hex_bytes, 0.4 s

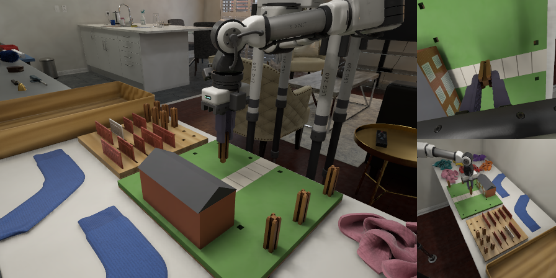R 39 270 578, -1 100 0, 73 0 68, 17. Base. Camera 406, 0 43 90, 100 0 0

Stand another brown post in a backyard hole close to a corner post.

38A64D84C800800800FFC800800800
